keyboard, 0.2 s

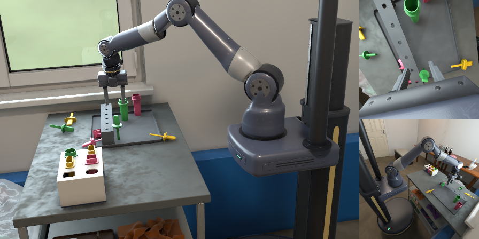R -280 534 1597, -1 100 9, 99 0 12, 52. Base. Camera 683, -2 36 93, 100 4 0

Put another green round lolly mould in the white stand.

> d2 r1 w48 i1 e1
